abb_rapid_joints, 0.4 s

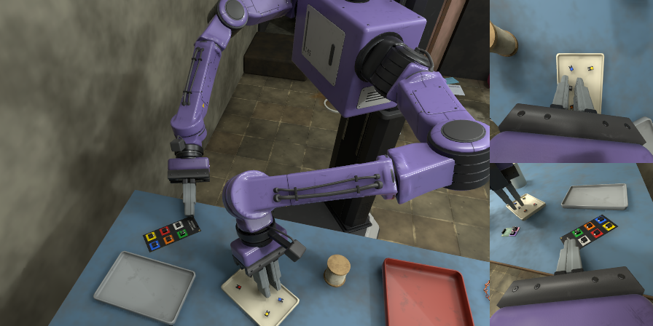R joints 96 -16 46 55 47 -17 79, 570 262 19, 24 84 -48, 96 -27 0, 0. L joints 115 73 53 97 45 107 95, 467 494 25, -9 33 -94, 96 27 0, 15. Torso joints 655. Camera 626 795 675, -24 -68 -69, -94 33 1
T_ROB_R: MoveAbsJ [96.3,-15.5,45.8,54.9,46.6,-17.1,79.0], vmax, fine, tool0;
T_ROB_R: g_MoveTo 0.0;
T_ROB_L: MoveAbsJ [114.9,73.3,52.7,97.5,45.5,107.2,94.8], vmax, fine, tool0;
T_ROB_L: g_MoveTo 14.9;
Set_torso [654.8];

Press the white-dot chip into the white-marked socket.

T_ROB_R: MoveAbsJ [96.2,-16.1,45.0,54.3,46.7,-17.5,79.9], vmax, fine, tool0;
T_ROB_L: MoveAbsJ [114.8,73.2,52.7,97.4,45.6,107.1,94.8], vmax, fine, tool0;
T_ROB_L: g_MoveTo 0.0;
